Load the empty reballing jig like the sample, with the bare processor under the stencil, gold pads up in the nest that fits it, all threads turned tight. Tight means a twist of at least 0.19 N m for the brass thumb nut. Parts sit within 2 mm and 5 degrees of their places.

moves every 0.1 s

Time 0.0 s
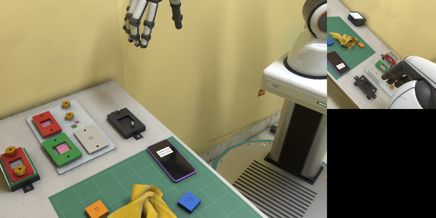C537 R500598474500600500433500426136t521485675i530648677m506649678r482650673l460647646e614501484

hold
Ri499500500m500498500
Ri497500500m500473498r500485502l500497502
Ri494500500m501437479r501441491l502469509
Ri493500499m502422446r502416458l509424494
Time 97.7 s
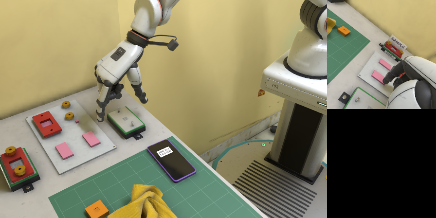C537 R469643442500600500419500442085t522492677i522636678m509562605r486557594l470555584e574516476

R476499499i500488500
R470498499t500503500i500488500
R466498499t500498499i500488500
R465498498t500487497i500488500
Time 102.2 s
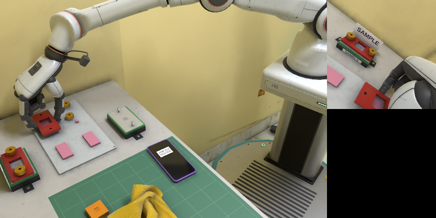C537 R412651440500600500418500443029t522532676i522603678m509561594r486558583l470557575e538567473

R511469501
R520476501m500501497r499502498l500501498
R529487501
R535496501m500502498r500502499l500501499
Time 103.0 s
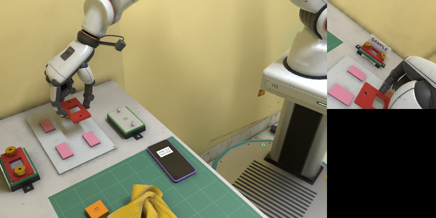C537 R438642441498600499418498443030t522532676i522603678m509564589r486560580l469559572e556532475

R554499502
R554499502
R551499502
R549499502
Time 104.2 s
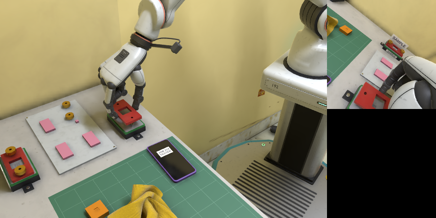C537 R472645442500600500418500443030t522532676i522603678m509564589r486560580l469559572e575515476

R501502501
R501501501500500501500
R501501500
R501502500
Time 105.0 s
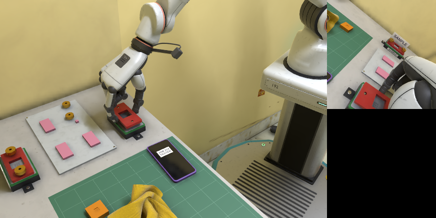C537 R472649443498600501418499442030t522532676i522603678m509564589r486560580l469559572e573516475

R501502500
R500500500
R501499500
R502499500t501509499r500501499
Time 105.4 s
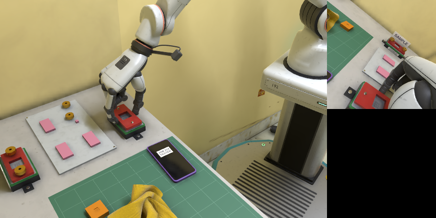C537 R472650443499600501418499442030t522532676i522603678m509564589r486560580l469559572e573516475

hold
R502499501
R501499502
R500499502
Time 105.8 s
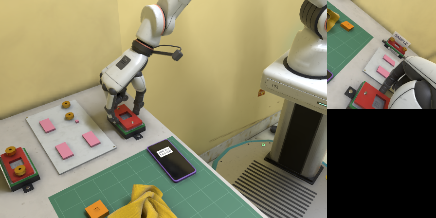C537 R472650443498600501418499442030t522532676i522603678m509564589r486561579l469559572e573516475

R500500500
hold
hold
R501500500
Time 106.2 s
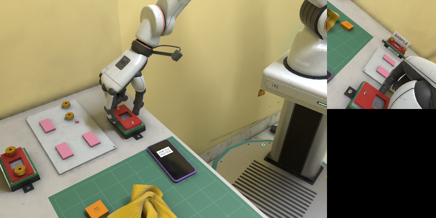C537 R472650443498600501418499442030t522532677i522602678m509564589r486561579l469559572e572517475

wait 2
Rt500507499i501493499
Rt500502500i500498500
Rt500499500i500501500
Rt500499500
Rt500498500i500502500
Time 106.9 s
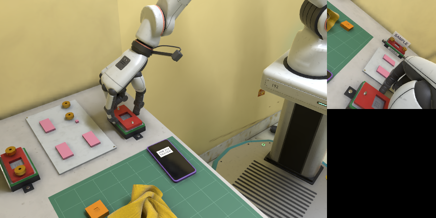C537 R472650443498600501418499442032t522530677i522603678m509564589r486561579l469559572e572517475

Rt500498500i500503500
R501500500t500494500i500506500m500499503r500499502l500499502
Rt500493500i500507500m500499508
Ri500506500m500497510r500497509l501497507
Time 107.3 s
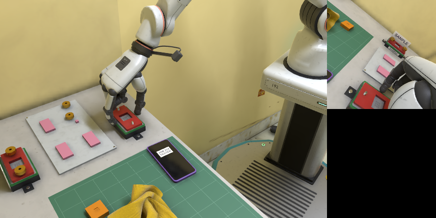C537 R472650443498600501418499442041t522524677i522610678m509562594r486560581l468559574e572517475

Rt500498500i500501500m500498510r500498506l501499504
R501498500t500501500i500498500m500500508l501498508
R501491501t499501500m500501506r500498505l501499506
R501484501500500499500t499501500
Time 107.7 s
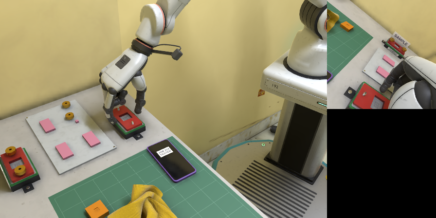C537 R472648443498600501418499442040t522524677i522609678m509562604r486557589l469556583e573516475

R500481500
R500485500499500499500r500500503l501500501
R501491500r500501502
R501496501l500500501
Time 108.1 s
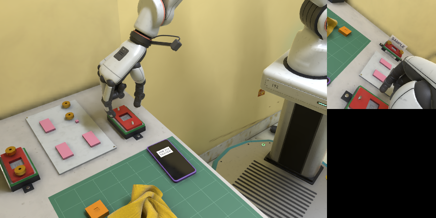C537 R472643443500600500418500442040t521524677i522609678m509562605r486556593l470556584e576514476

hold
hold
Rt500499500i499502501
Rt500491501i499512502
Rt500477502i499525502
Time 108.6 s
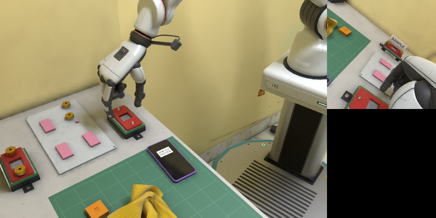C537 R472643443500600500418500442049t521519677i521616680m509562605r486557593l470556585e576514476

Rt500467499i500529499
Rt501474498i501526496
Rt500482497
Ri501508498
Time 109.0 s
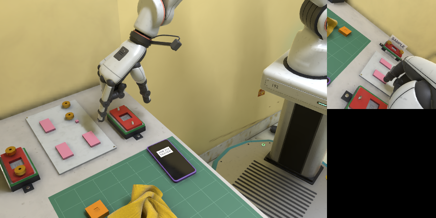C537 R472643443500600500418500442097t521486676i521647676m509562605r486557593l470556585e576514476

hold
hold
hold
R497499501t500509502i500495502
R493499501500499500500t500515501i499489502
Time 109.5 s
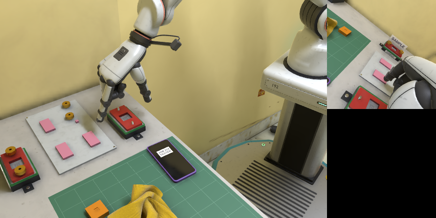C537 R471643443500600500418500442097t521486676i522648677m509562605r486557593l470556585e575515476

R491499502500498500500t500515501
R491498502500498500500t500510499i500490500
R490499502500498500500t500510500i500489500
R487499502500498500500t500512500i500489500
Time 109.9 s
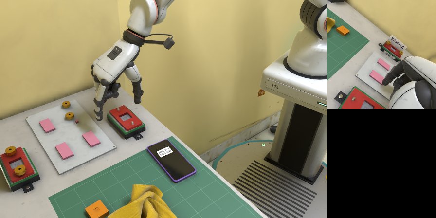C537 R467643444500600500420500440072t521503676i521632678m509562605r486557593l470556585e572517476

R485498502500498500500t500514500i500489500
R483498503500497501500t500511500i500489500
R482498503500497501500t500509499i500489500
R482499503500497500500t500508493i500489495
